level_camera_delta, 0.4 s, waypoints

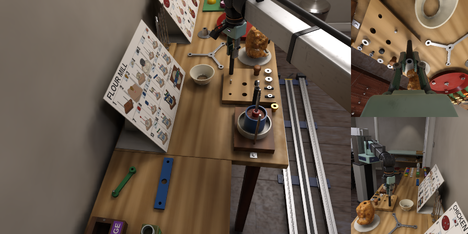R 155 647 856, 0 100 0, -58 0 82, 17. Camera 779, -8 76 64, 99 11 0

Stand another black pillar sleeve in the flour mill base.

R500462491500500500493
